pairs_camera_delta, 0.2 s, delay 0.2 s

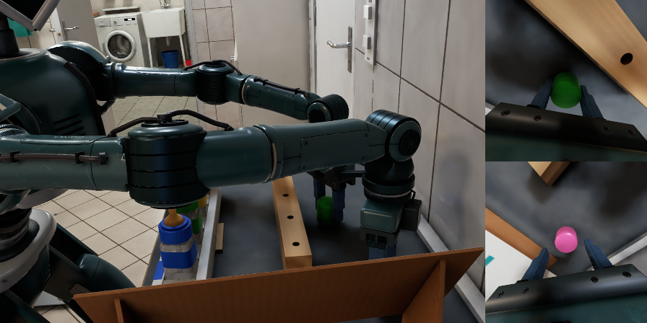R 213 157 668, 8 92 39, 48 -38 79, 69. L 178 99 913, 9 92 39, -43 -32 84, 49. Base. Camera 509, -8 -92 -39

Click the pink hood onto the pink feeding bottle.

R: position x=+0 y=+0 z=+0 | L: position x=-34 y=-65 z=-36 rotation rx=-1.4 ry=-15.3 rz=-6.5 grip=-9 | base forward=+0 left=+0 turn_left=+0.0
